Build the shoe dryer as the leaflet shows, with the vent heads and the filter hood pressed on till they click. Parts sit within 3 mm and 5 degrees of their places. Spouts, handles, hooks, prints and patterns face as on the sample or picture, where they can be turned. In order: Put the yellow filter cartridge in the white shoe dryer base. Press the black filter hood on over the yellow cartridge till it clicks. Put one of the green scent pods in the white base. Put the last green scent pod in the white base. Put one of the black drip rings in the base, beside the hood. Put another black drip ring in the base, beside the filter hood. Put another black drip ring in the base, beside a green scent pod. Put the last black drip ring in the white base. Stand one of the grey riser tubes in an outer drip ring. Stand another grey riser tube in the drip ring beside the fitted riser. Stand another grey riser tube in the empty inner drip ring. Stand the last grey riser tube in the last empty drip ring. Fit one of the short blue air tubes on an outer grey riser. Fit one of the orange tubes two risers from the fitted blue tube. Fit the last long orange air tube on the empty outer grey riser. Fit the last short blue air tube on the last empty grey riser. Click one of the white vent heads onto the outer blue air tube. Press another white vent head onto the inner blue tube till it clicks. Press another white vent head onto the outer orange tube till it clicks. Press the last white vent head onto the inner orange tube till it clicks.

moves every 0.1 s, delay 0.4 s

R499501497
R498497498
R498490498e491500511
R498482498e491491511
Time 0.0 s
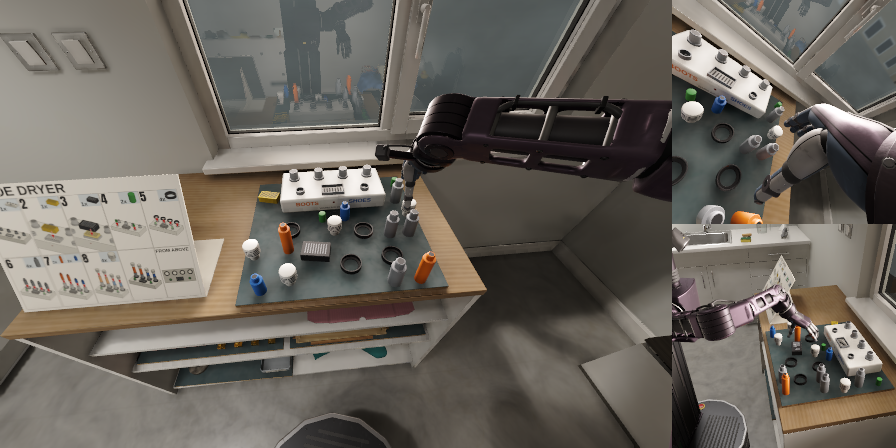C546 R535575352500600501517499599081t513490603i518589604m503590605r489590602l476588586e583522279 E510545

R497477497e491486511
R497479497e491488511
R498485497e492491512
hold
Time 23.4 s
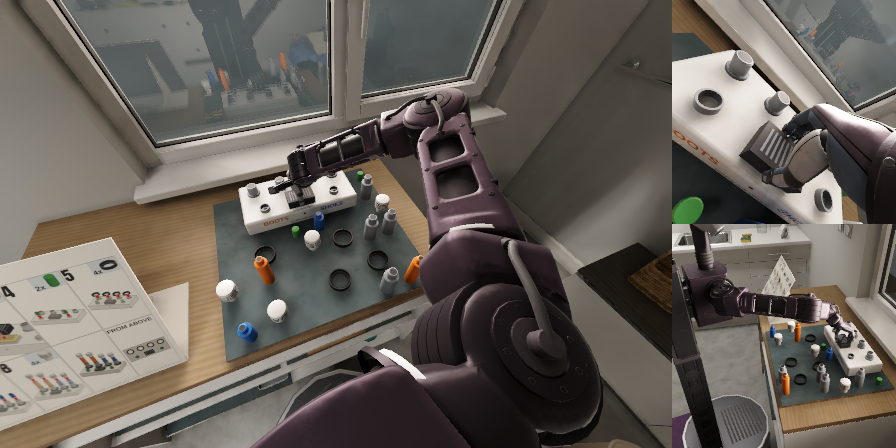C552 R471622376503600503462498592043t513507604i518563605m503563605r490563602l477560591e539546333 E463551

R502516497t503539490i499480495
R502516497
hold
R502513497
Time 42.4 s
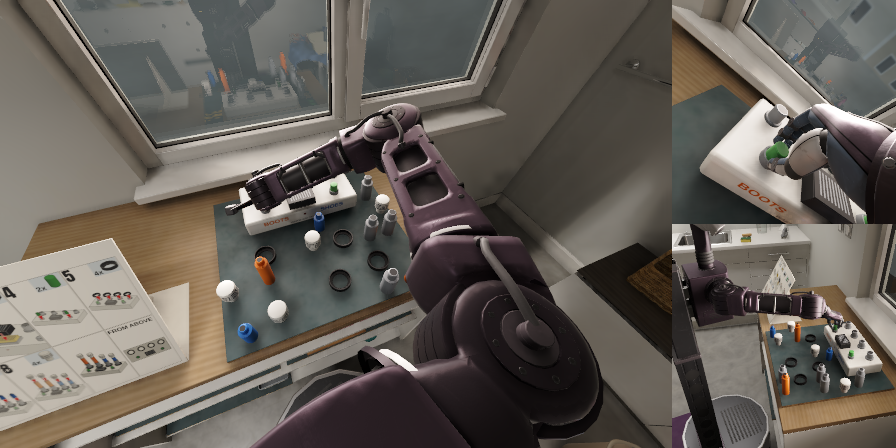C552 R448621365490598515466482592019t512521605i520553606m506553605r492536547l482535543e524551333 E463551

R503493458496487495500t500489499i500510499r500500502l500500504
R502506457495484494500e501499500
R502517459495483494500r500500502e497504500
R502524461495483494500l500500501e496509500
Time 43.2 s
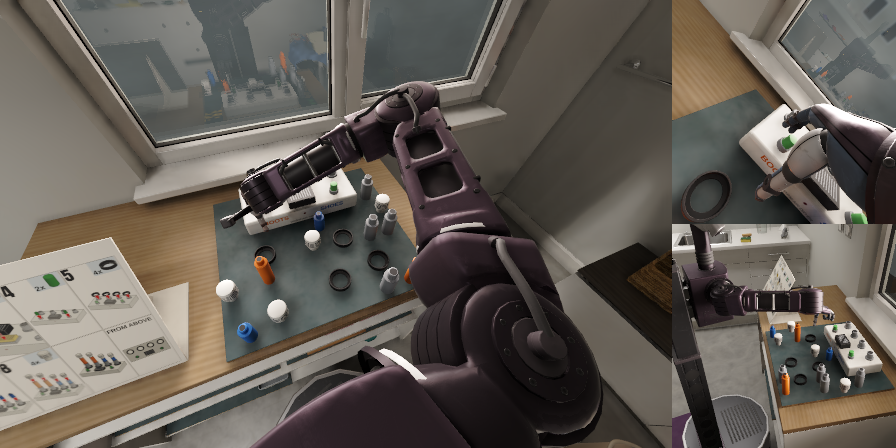C552 R450615345496600507442492581081t512492604i520586605m506586605r492534553l482533549e527545333 E463551

R501515494
hold
hold
hold
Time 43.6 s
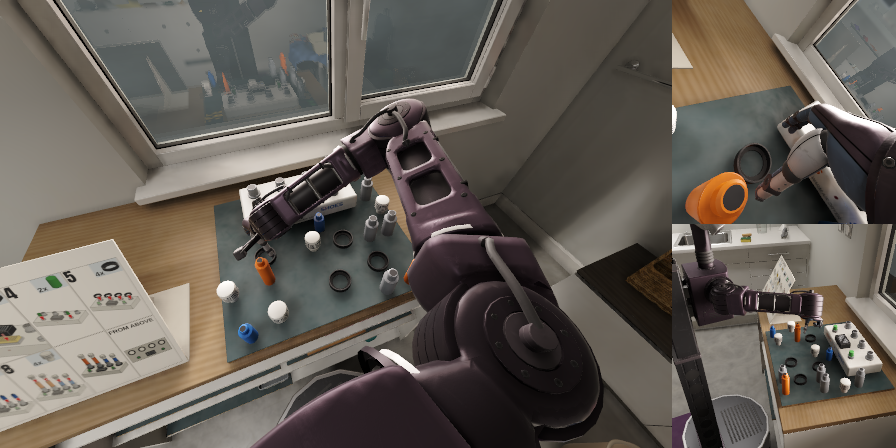C552 R450628335500600501430499572081t512492604i520586605m506586605r492534555l482533550e525552333 E463551

hold
R499510498t500506501i500494501m500495500
R499519499
R499523499t500505500i500494500m500495500
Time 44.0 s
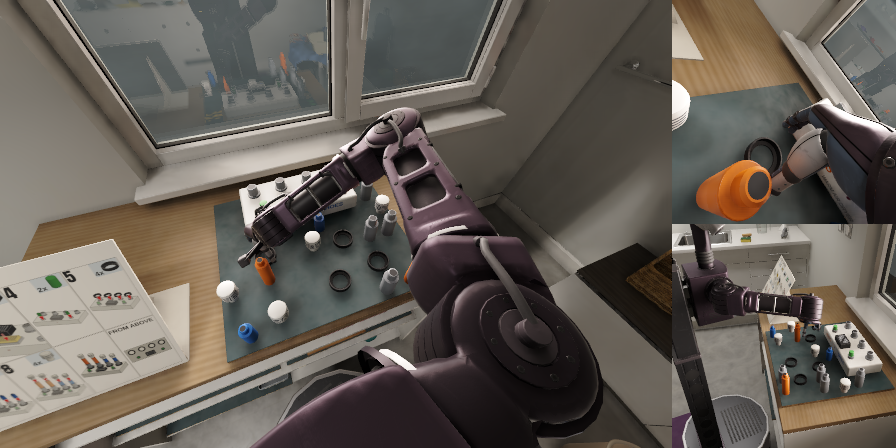C552 R451631335500600500429500571081t512492604i520586605m506586605r492534555l483533550e525553333 E463551

R500519498t500503500i500497500m500495500
R500512497t500503500i500497500m500495500
Rt500504500i500496500m500495500
Rm500495500
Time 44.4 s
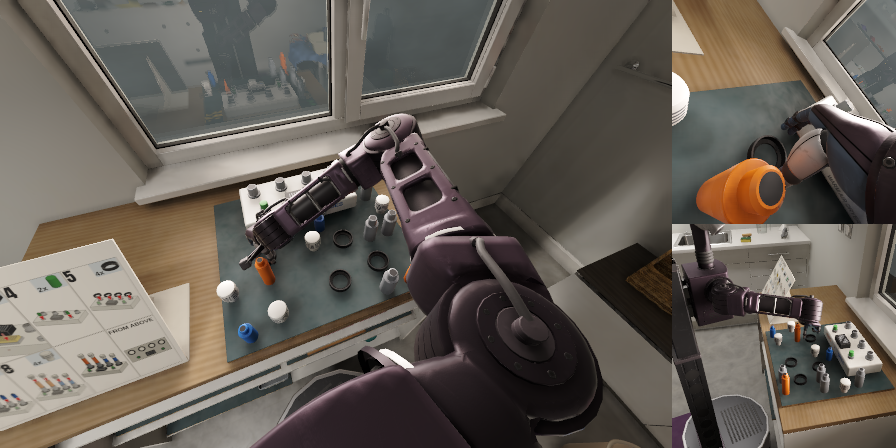C552 R450636335500600500429500571070t512498605i520580606m506581605r492534555l483533550e524557333 E463551

Rt500503500i500497500m500495500
Rt500503500i500496500m500495500
Rt500503500m500495500
Rt500503500i500496500m500495500
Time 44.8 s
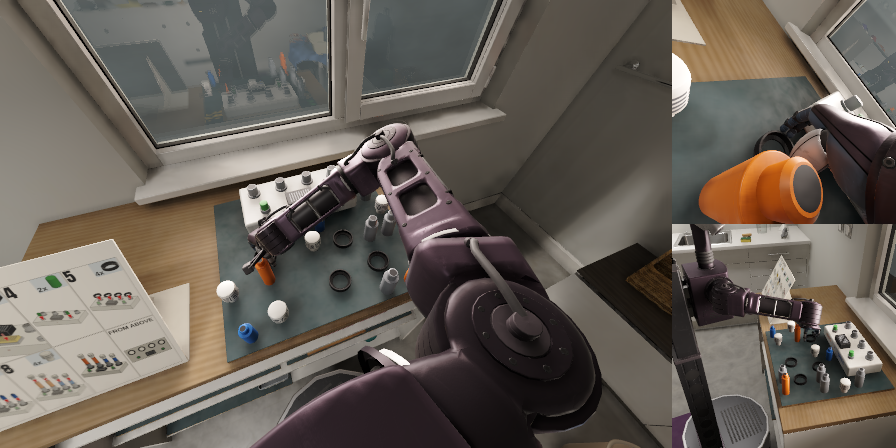C552 R450639335500600500429500571061t512502605i520575606m506575605r492534555l483533550e524560333 E463551

Rt500498500i500496500m499500500
Ri500496500m500501500
R501495498i500496500m500501500
R501485498t500502500i500500499m500498500
R501471502500498500500t501508500i500499499m500496499r500500499l500500499e503479502
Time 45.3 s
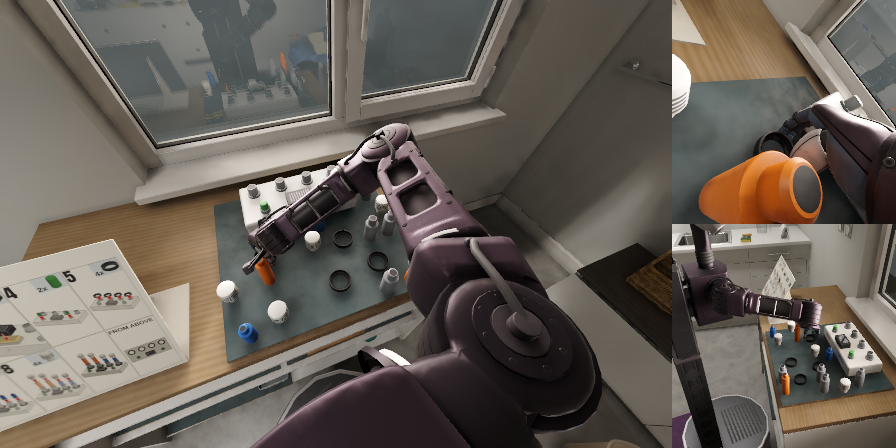C552 R450639335500600500429500571054t513503605i520570606m505570606r492534555l483533550e524560333 E463551

R501460507500497500500t501513500i500497500m500494499r500500497l500500498e506468503
R502455516500496499500i500495500m500495499e511465501
R503455525499495499500t500512500i499493500m500493499l500500498e512467499
R504461534499493500500r500500498l501500498
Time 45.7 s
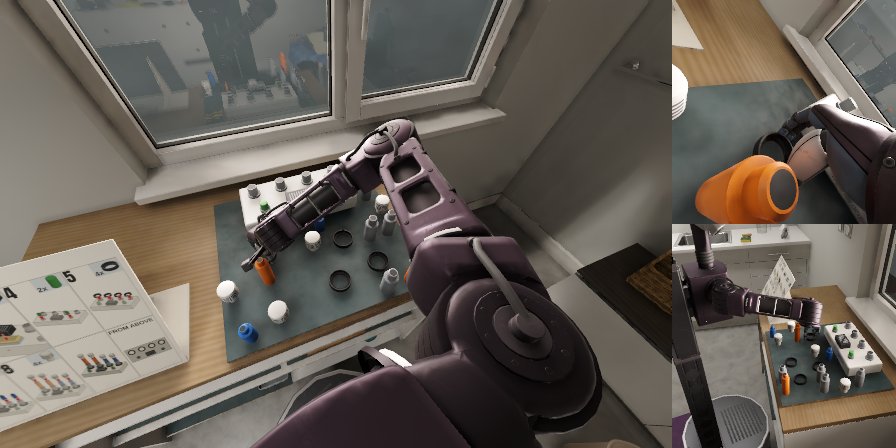C552 R450633336500600501429500570054t513503605i520569605m505569605r492534555l482533550e525555333 E463551

R505469540500492500500r500500498e512483498
R506476545500491499500r500500498l500500498e505495500
R506484547500491499500
R506492549500491500500r499500498l500500498
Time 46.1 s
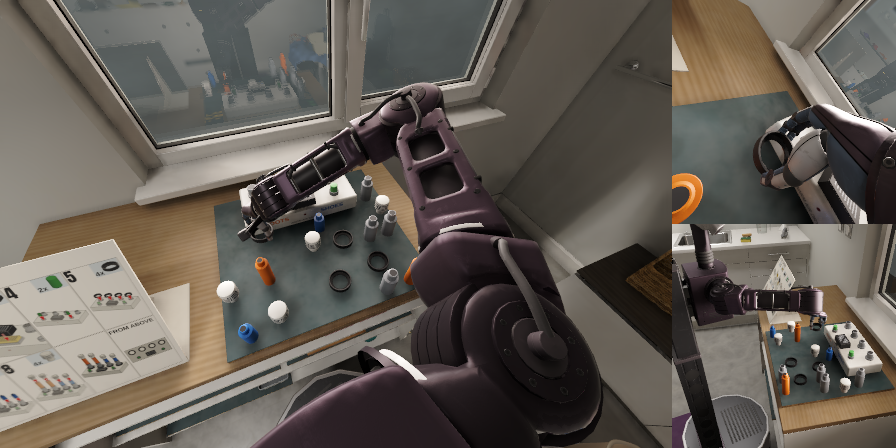C552 R451615346500600500424500565051t513505605i520568605m505568605r492534552l482533547e531541333 E463551

R506496552501492500500
R506502550501493500500
R506507547501495500500r500501498l500501499
R505512535501496500500
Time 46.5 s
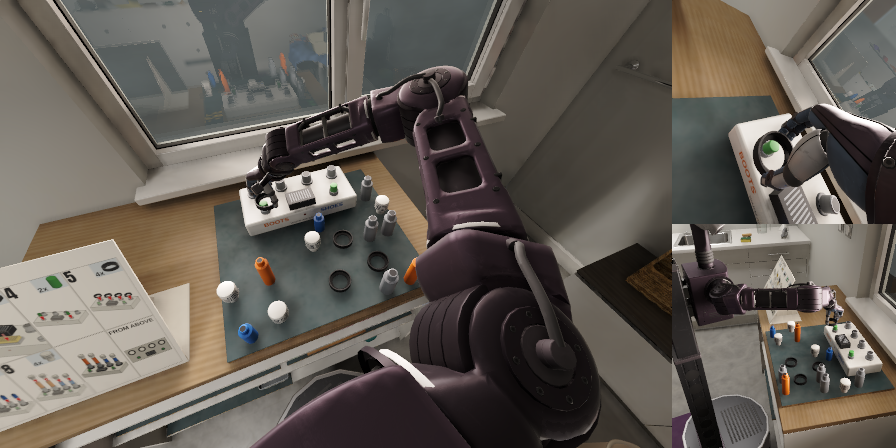C552 R453609365501600499417501556051t513504605i520568605m505568605r492534550l482533545e534539333 E463551

R504515520
R503513506
R502507498r500501499l500501499
hold
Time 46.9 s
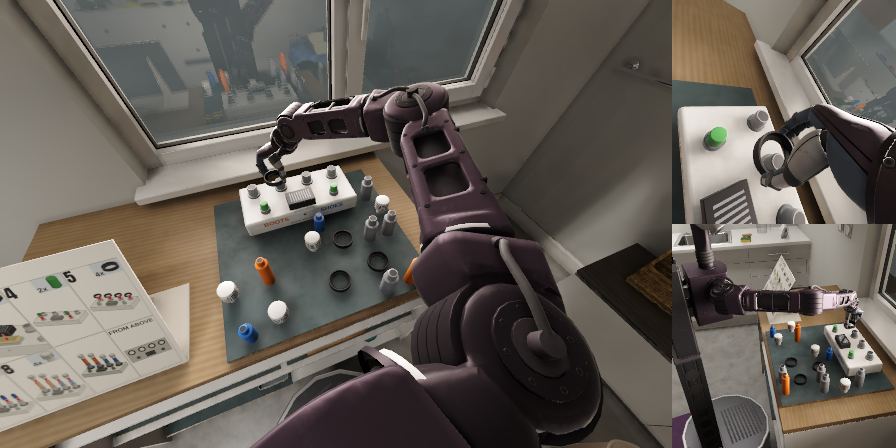C552 R455611386500600500413500549051t512504605i520568605m505568605r492535548l482534544e528547333 E463551

hold
R501498494
hold
hold
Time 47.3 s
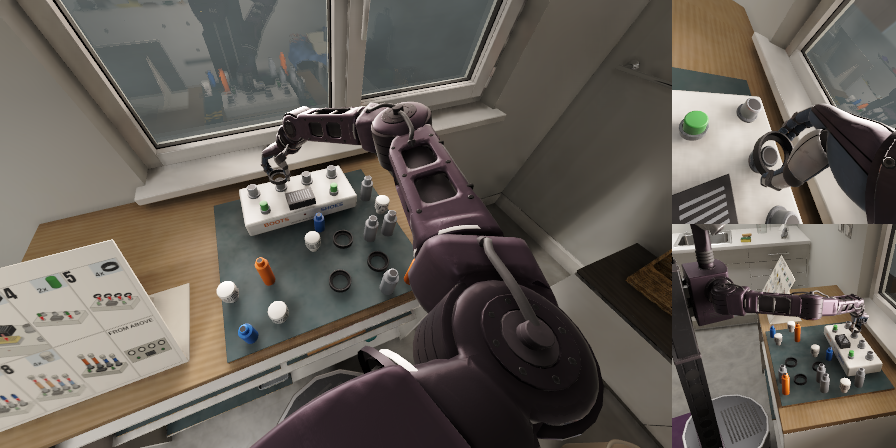C552 R455615389500600500412500548051t512504605i520568605m505568605r492536547l482535543e526551333 E463551

R501497495
hold
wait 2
R500503495
R500508495501500499500
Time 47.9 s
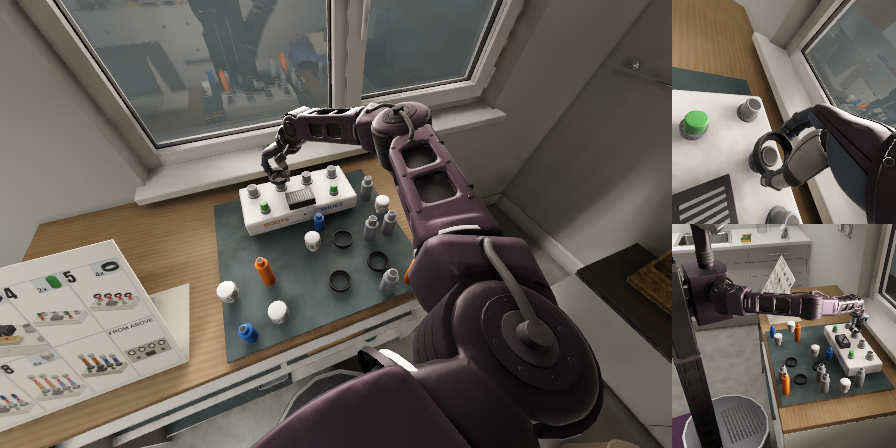C552 R455615389500600500412500548051t512504605i520568605m505568605r492536547l482535543e526551333 E463551

R500510494
R501509494
R501509494
R502510494
R501509494
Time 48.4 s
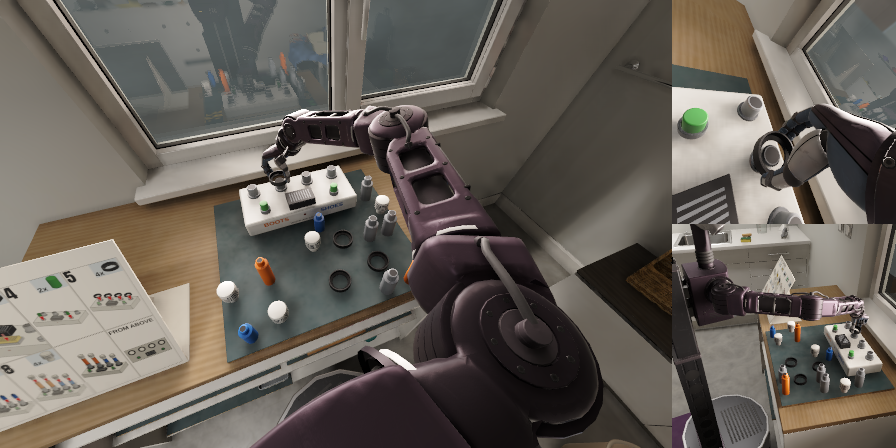C552 R455618389501600500412501548051t512504605i520568605m505568605r492536547l482535543e525553333 E463551

R501507494
R501506494
R501505494
hold
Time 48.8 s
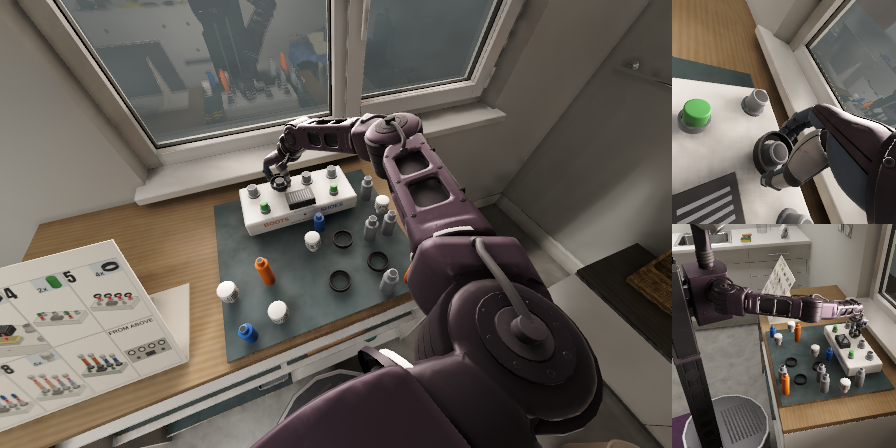C552 R455622389501600500412501548051t512504605i520568605m505568605r492536547l482535543e524556333 E463551

hold
R502498493
hold
hold
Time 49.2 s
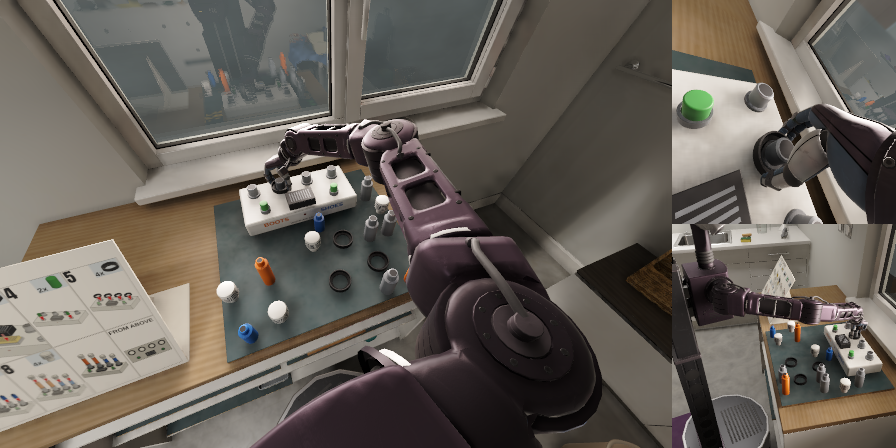C552 R455625389501600500412501548051t512504605i520568605m505568605r492536547l482535543e523558333 E463551

R501497494t500506500i500497500m500497500
Rt500501500i500500501m500499500
R501496494t500498500i500502500m500502500
R501493493t500496500i500504500m500504500
R503484491501499500500t500490500i500514500m500515500r500500501l500500501
R506475486501498500500t500488499i500514500m500517500r500497503l500500503e501490501
R515470474501495499500t500494499i500511499m500512499r500498505l500499503e517482502
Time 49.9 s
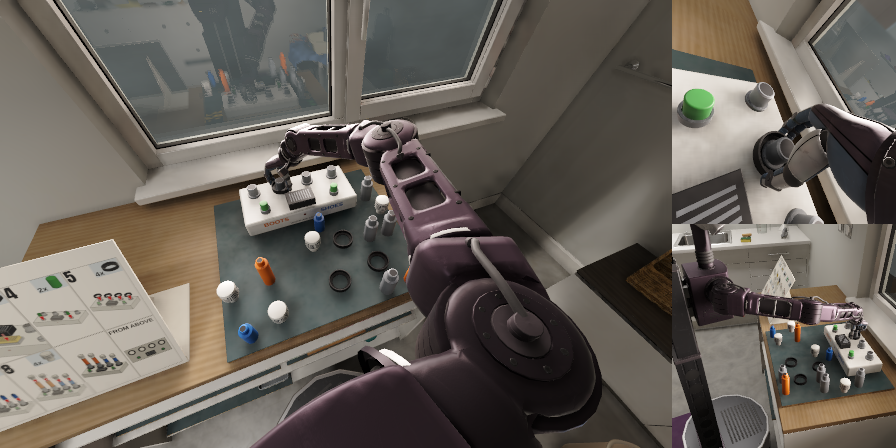C552 R455625389501600500412501548054t512503605i520569606m505569605r492536547l482535543e523558333 E463551

R523472460501493499500r500499503l501498504
R530481449500490499500m500501500r500500502l500499503
R533491445500488500500r500500502
R533500444499486500500l500500501
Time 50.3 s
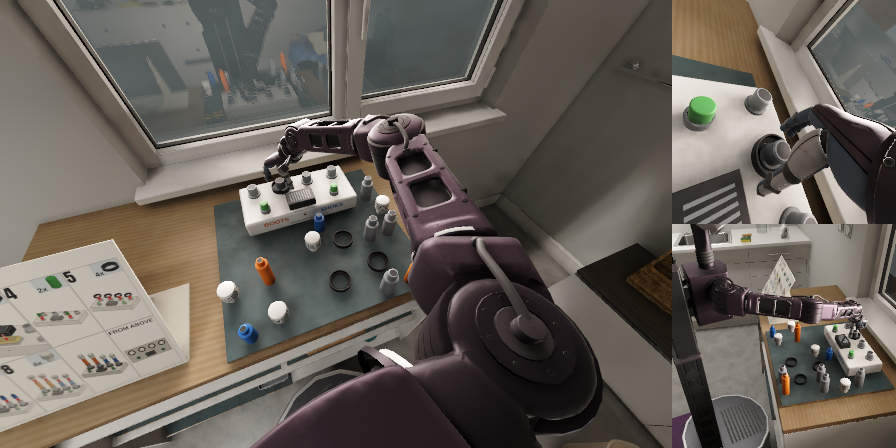C552 R456619387500600500411500546079t512493604i520583606m505584606r492534549l481535545e530550333 E463551

R533505444499484499500r500500502l501500501
R533509444499482499500r500500502e532510489
R533512444499480499500l500500501e530511487
R533515445499480500500r500500502e527511488
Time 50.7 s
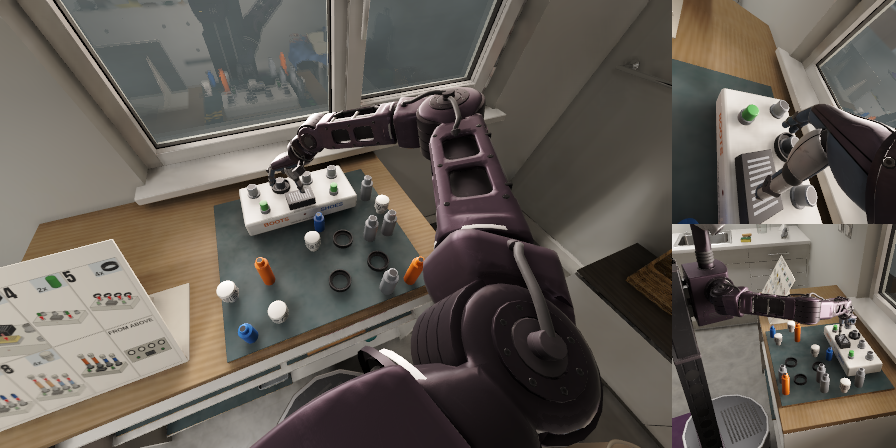C552 R468612370500600501406500533081t512493604i520586605m505586605r492534552l481534548e550545331 E463551

R533517445499481499500e525512487
R533518446499484499500l501499501e523511486
R532519446499486499500e523510485
R531521447499489500500e520509485
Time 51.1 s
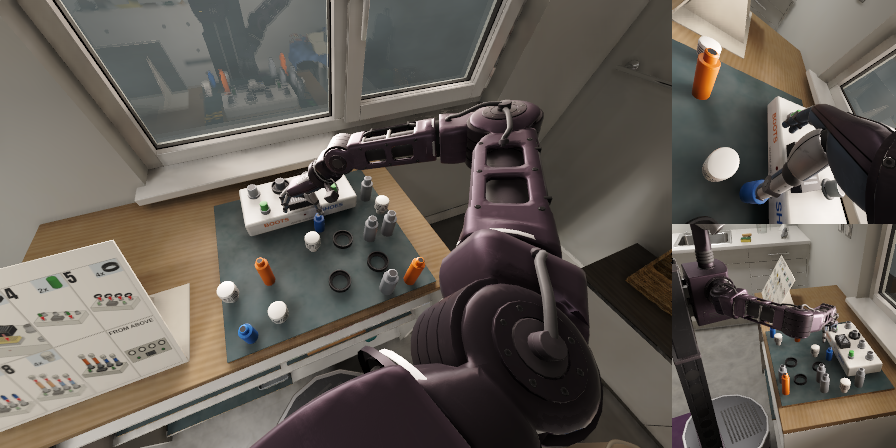C552 R480616350500600501400500510081t512493604i520586605m505586605r492533554l482533549e566548324 E463551

R528522450499491500500
R522520461500494499500
R514517473500496499500
R506512484
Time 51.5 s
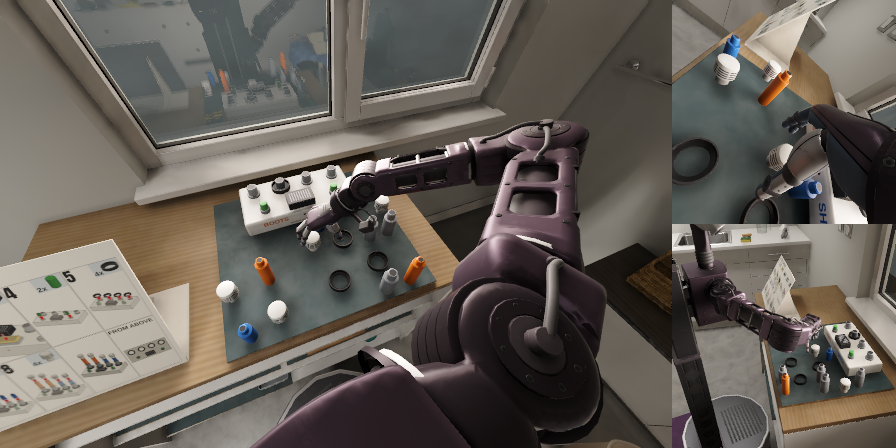C552 R493622330500600500401500489081t512493604i520586605m505586605r492533556l482533550e578552317 E463551

hold
hold
hold
hold
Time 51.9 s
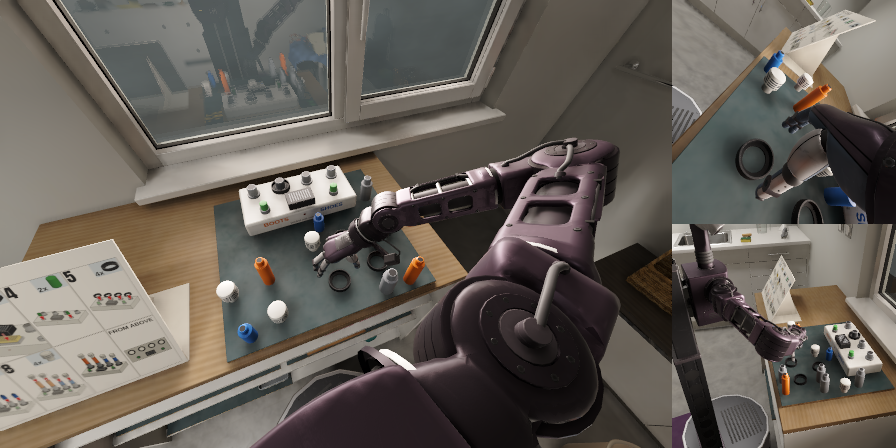C552 R501630318500600500402500481081t512493604i520586605m505586605r492533556l483533550e582554312 E463551

R499500496500499500500
R499506496t500507500i500494500m500495500
R498516496
R498523496t500506500i500495500m500495500
R498523496t500506500i500495500m500495500
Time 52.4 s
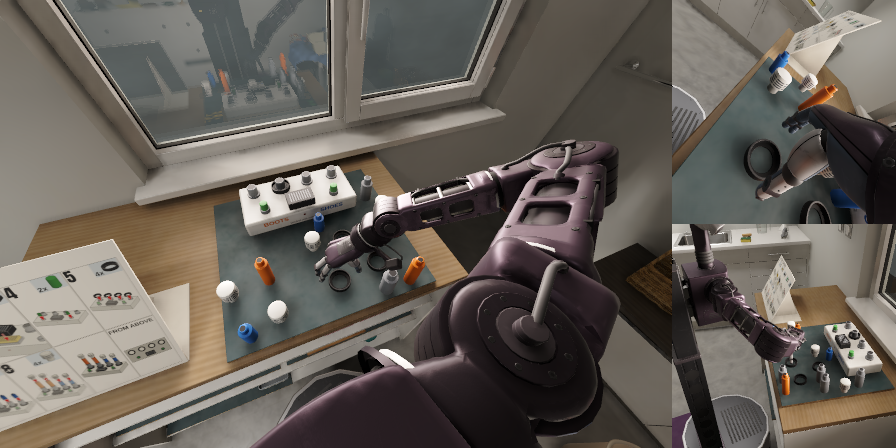C552 R501630317500600500402500481081t512493604i520586605m505586605r492533556l483533550e582554312 E463551

R499516495t500507500i500495500m500495500e486509510
R499508494t500506500i500495500m500495500e490507507
Rt500506500i500495500m500495500
Rt500506500i500495500m500495500
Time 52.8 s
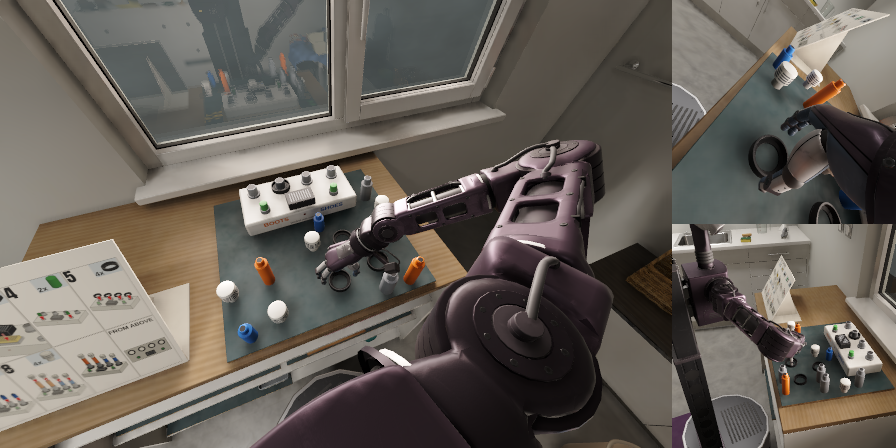C552 R501637318500600500402500480066t512501604i520578605m505580605r492533556l483533550e579555315 E463551

Ri500495500m500495500
R498501495t501500500i500501500m500495500
Rt501504500i500498500m500499500
Rt501510500i500496500m500498500r500500498l500500498
